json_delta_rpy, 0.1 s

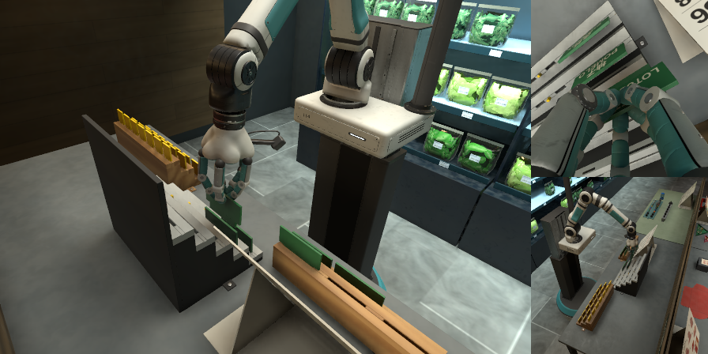R 589 102 211, 11 1 -99, 99 0 11, 12, tips 0 -9 146, 10 -3 148, 8 14 146, -8 14 147, -11 -3 148. Base. Camera 925 573 627, -58 -61 -55, -74 68 3

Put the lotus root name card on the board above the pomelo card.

{"arm": {"position": {"x": 7.8, "y": -8.3, "z": -8.2}, "rotation": {"roll": 0.2, "pitch": 0.4, "yaw": 0.1}, "grip": 0.00}}
